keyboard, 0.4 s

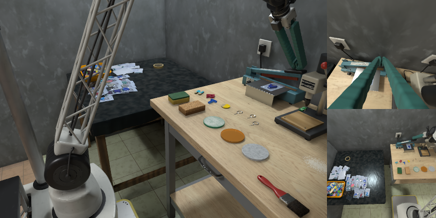R 611 350 1070, 55 76 33, 52 0 -86, 0. Camera 1421, -1 47 88, 100 2 0

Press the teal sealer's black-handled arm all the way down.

> d4 f33 s6
